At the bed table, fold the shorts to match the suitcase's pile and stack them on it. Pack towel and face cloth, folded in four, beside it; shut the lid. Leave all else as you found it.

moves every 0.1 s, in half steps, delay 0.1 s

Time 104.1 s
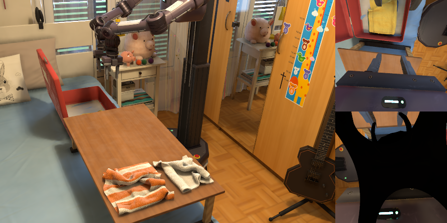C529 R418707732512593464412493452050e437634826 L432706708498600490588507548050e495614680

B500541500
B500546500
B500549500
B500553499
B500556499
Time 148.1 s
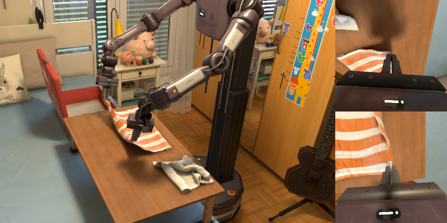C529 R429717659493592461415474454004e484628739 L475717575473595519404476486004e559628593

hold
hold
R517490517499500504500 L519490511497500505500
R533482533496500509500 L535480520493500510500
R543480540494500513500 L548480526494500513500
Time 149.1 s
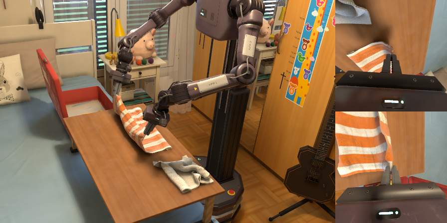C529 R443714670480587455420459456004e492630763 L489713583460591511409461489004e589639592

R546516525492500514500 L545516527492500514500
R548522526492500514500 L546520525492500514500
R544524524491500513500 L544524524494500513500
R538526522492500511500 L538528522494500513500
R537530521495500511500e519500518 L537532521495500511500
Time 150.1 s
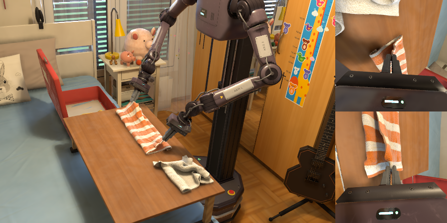C529 R464729682464575445431439462004e507631779 L511729594442581501419442495004e619640600

R527546514498500506500 L527546514498500503500e502506511
R524544512498500503500 L522544511498500503500
R514528508 L515530510
R507510505
hold
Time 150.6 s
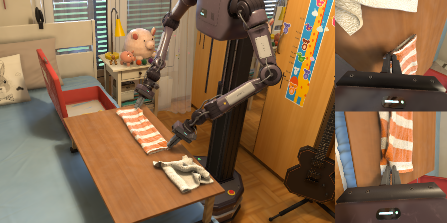C529 R469739685461573444433436463004e512636777 L516739597439580500421439496004e621641604

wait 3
L502500501
L500500500
R502498501
hold
L502500501
hold
R503498502 L503498502
R507494507 L509496504
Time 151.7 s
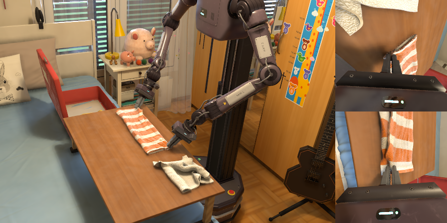C529 R469739685461573444433436463004e512636777 L516740597440580500420440496004e621642604

R510494510 L514494505
R513496509 L515498506
R513500506 L513500506
L507502505
R503500502500500500510 L503500502500500500510
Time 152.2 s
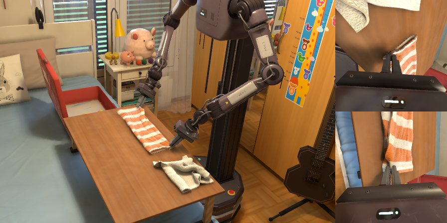C529 R472739687461573444433436463004e513635779 L519739598440580500420440496004e623641604

R503498502 L503498502
R507494505500500500520 L506494502500500500520
R511492505 L509492504
R513488506499500502526 L514488508499500502514
R517484510 L517484510
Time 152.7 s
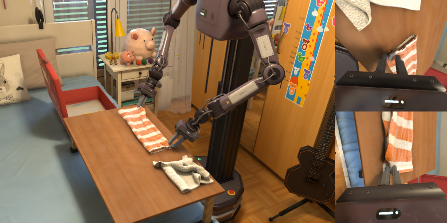C529 R473738687462574444432436463013e513635780 L520739599440580500420440495024e624640604

R521476512 L521476512
R527466514 L526464516
R525466513 L524464515
R514480508 L514482508
R503494502
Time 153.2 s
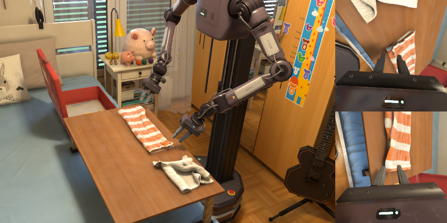C529 R479731690461573444433436463030e514630786 L525732602439579500421439496030e632635603

hold
hold
L502498501
R503496500500502500503 L504496501498500499500
R507486493497512493500 L512484501491504496500
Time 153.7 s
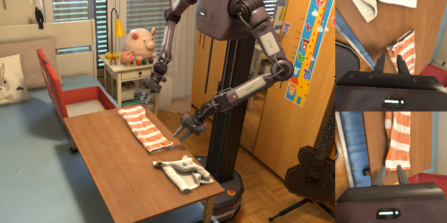C529 R479731691461573444433436463030e514629786 L526731602439579500421439496030e632635603

R510474485493522485507 L516472502482510494500
R513468482491528481500 L520466502477512491500e515474479
R514468480492530480511 L522466501475512490503
R515468476492530480500 L522466501476512493500
R513470475493530483504 L522468501476512493500
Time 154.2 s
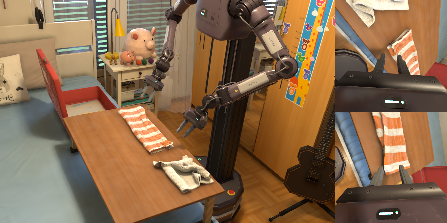C529 R481724687460575448419444482041e516630787 L530724602444582491417445512030e636629599

R513472478493530483500 L523468502477512491500
R513474475491530481503 L522468501476512493504
R516476474492530480500 L522468501474512492500
R514476473492530480503 L522468501475512490500
R514478473496528482500 L522470501480516491500
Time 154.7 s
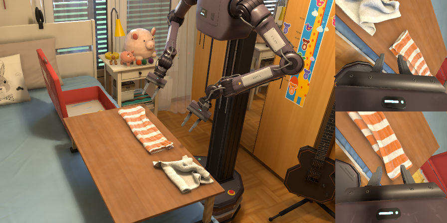C529 R485717680460579454409460510048e520633785 L536716602449583478416457533034e639624596

R514482473497528483500 L522472503483522490500
R514482470499530484500 L522472503484526488503
R512484469502530484504e515532462 L522474503485530487500
R509484467502530484500 L522474503486532488500
R507484466502530484500 L524474505486530488500
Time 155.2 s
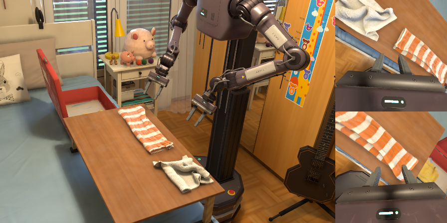C529 R488712671461584463410475537055e524641777 L541708603452584475423473557037e640615589

R505484465504530483500 L523474506488530486500
R504486463504528483504 L523474506488530486500
R503486461502528484500 L522474503488532486500
R503486458502530484500 L524476505488532486500
R500486456502530484500 L524476505488530486500
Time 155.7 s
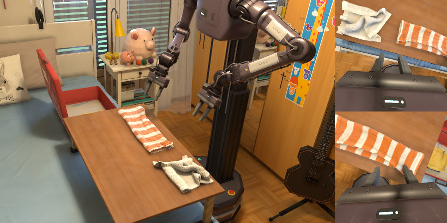C529 R489708660467592476423489563059e529651758 L548700603456587479444492582037e637599579

R502488455503530485504 L524476505488530486503
R501490454504530483500 L524476505485532487500
R499490453503528482500 L524478505485532487500
R500492451502528484500 L524478505488530486500
R502492452500528486500 L524478505488528486500
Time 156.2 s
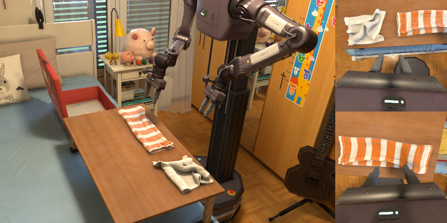C529 R489706647476596486440497580063e530654741 L554695603460590479467507594040e633589574

R500494468501518491500 L515486503491518491500
R501496491501506496500 L507496505
hold
L501498506500500500500
hold
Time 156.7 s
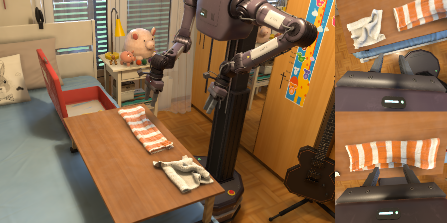C529 R489705640482598490452500588063e529654730 L557692604464591479481515597040e630583571

hold
L502500501
hold
R500500503
R499500504
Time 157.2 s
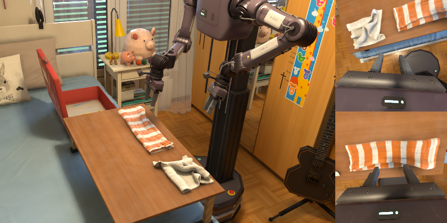C529 R489705640482598490452500588063e529654730 L557692604464591480482514597040e630583571

hold
hold
hold
R493520503
R488542504501502498500
R486552502502502497500
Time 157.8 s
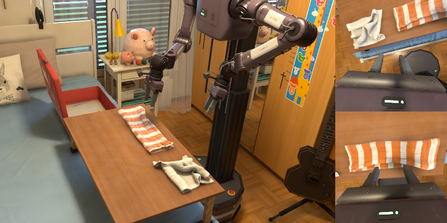C529 R488707640482598490452500588063e530654730 L557692604464591480482514597040e630583571

R487552501501500496500
R489550502501500496500
R492550501502502497500
R490550500501502498500
R493552500500500497500
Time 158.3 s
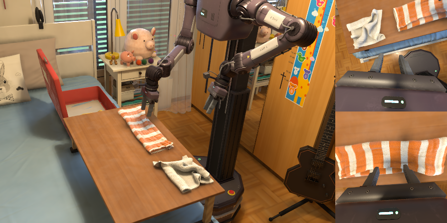C529 R485721640486599493453500588063e532653724 L557692604464591480482515597040e630583571

R494552501500500497500
R493550500
R494550498
R496548499
R497528500e486494485
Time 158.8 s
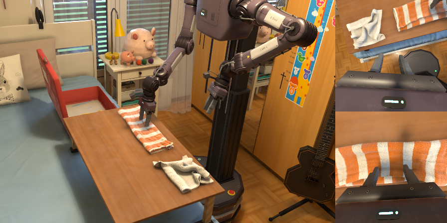C529 R483736640487599493453500588063e532652718 L557692604464591480482515597040e630583571

R502506501500500500500e491498496
R499498504
R500498503
hold
R502500501
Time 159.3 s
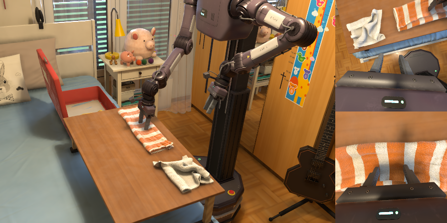C529 R482740639487599493453500588063e530651716 L557692604464591480482514597040e630583571

R499502502
R499504502
R499504502
R500504503
R500506503500500500490e490498497
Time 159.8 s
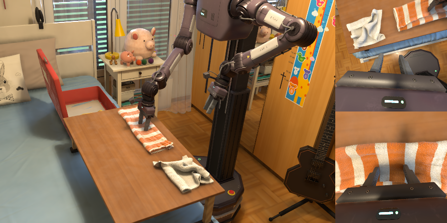C529 R482741639487599493453500588063e530651716 L557692604464591480482515597040e630583571

R500506503500500500490
R500506503500500500490
hold
R500502503500500500495
R499504504
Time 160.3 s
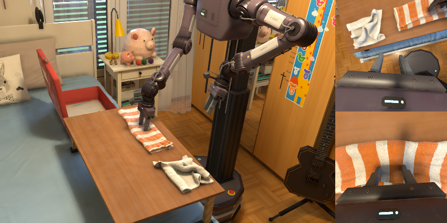C529 R482742639487599493453500588051e529651715 L557692604464591480482514597040e630583571

R499504504500500500490
hold
hold
R501506506
R501506506500500500490
hold
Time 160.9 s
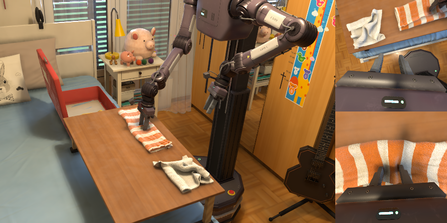C529 R482742639487599493453500588041e528651715 L557692604464591480482514597040e630583571

R501506506500500500497
hold
R501506506500500500490
hold
hold
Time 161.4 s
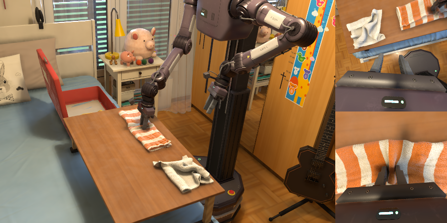C529 R482742639487599493453501588021e528651715 L557692604464591480482514597040e630583571

hold
R501506506501500498490
hold
R501506506502500501495
hold
R501506506500500500494
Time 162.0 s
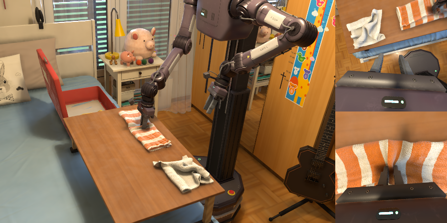C529 R482742639487599493453500588013e528651715 L557692604464591480482514597040e630583571

R501506506500500500494
R501506506500500500495
R501506506500500500495
R501506506500500500495
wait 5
R502498504
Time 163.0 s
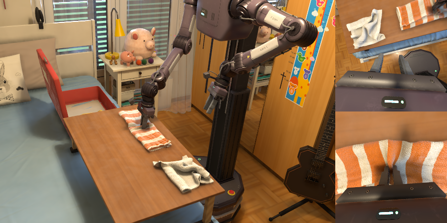C529 R482742639487599493454501589010e528651715 L557692604464591480482514597040e630583571

R502490504503500500500
R502482504
R500472503
R502466504
R502460504
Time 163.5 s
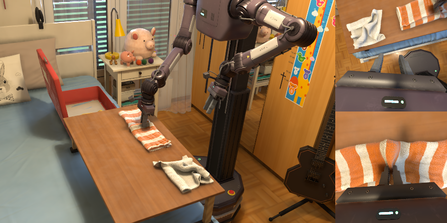C529 R482738639487599494454500589009e529651717 L557692604464591480482514597040e629583571

R500454503
R499448502
R502442501501500498500
R502440501
R500460503
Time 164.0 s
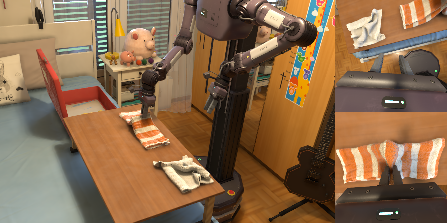C529 R482724639488599494454500589008e530652721 L557692604464591480482514597040e629583571

hold
hold
hold
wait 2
R499478502
R497456500499498502500
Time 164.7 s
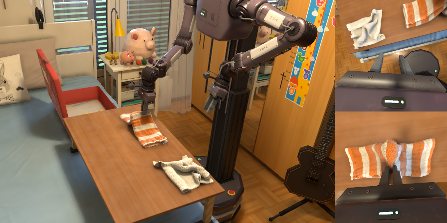C529 R482721639488599494454499589008e530653722 L557692604464591480482514597040e629583571

R497450500
R499452502
R497450500
R497450500500498500500
R497450500
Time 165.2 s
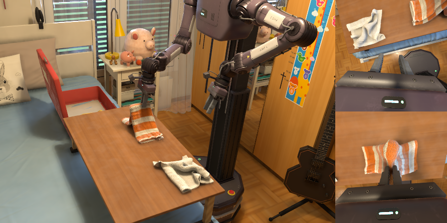C529 R481708638487599494453500588008e529653723 L557692604464591480482514597040e629583571

R499450502
R499450502
R499450502
R497450500500498500500
R497454500
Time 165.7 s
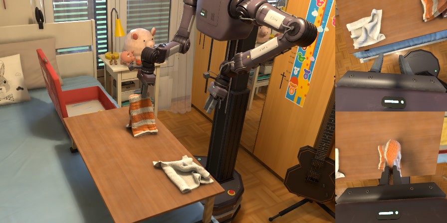C529 R480695638488599494452500588008e526652722 L557692604464591480482514597040e629583571

R499472502
R500490503
hold
hold
hold
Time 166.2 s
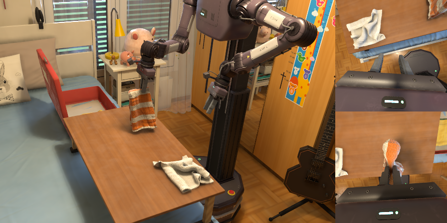C529 R480688638488599494452500588008e525652722 L557692604464591480482514597040e629583571

B500497500
B500491500
B500482500
B500473500
B500465500
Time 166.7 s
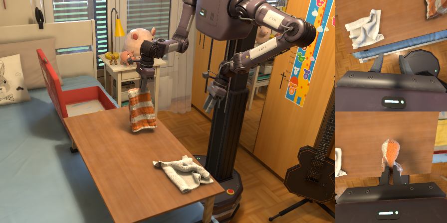C529 R478688640488599494452499588008e523652725 L556692606464591480482514597040e628583575

B500458500
B501452500
B501446500
B500441500
B500437500
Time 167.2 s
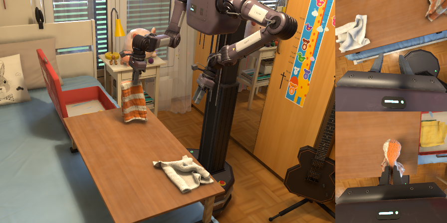C529 R466688662488599494452500588008e512652746 L543692628464591480482514597040e616583596

B500434500
B500432500
B500431500
B501431500
B501431500
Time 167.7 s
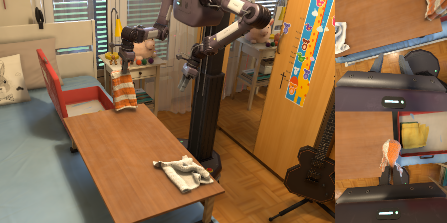C529 R446688698488599494452500588008e490652784 L524692663464591480482515597040e594583634

B501434500
B500437500
B500441500
B500446500
B500452500
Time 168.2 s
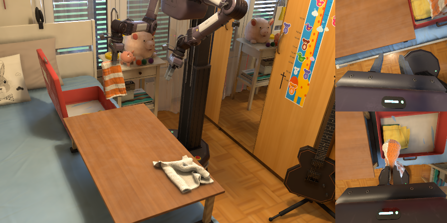C529 R431689725488599494452500587008e476652809 L508692691464591479482515597040e580583659

B500458500
B501466500
B501474500
B500481501
B500490501
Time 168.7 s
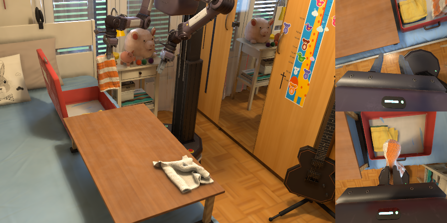C529 R420688744488599493452500588008e466652827 L497692710464591479482515597040e570583677

hold
hold
hold
hold
hold
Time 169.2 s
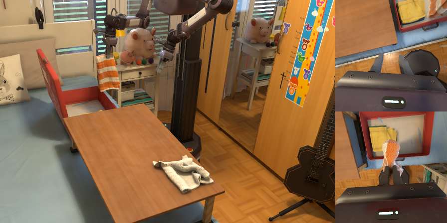C529 R419688745488599494451499587008e464652829 L497692711464591480481514597040e569583680

hold
hold
hold
hold
hold
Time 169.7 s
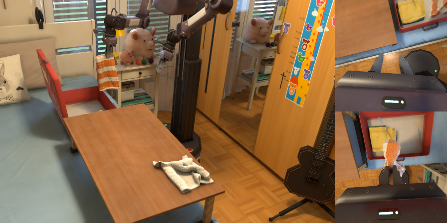C529 R419688746488599494451500587008e464652830 L496692712464591479481515597040e569583680

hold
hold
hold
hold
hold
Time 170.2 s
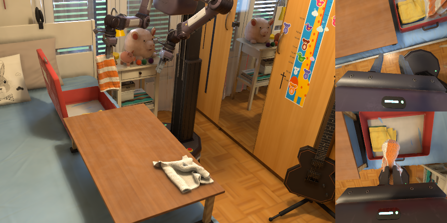C529 R419688746488599494451500587008e464652830 L496692712464591479481515597040e569583680

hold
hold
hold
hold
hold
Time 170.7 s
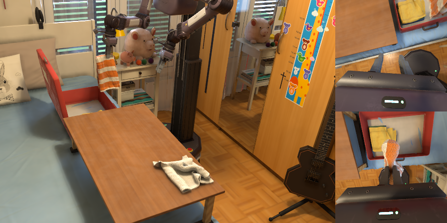C529 R419688746488599494451500587008e464652830 L496692712464591480481514597040e569583680

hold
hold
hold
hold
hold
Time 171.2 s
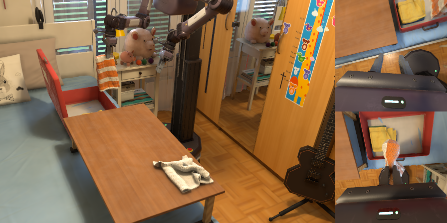C529 R419688746488599494451500587008e464652830 L496692712464591480481514597040e569583680

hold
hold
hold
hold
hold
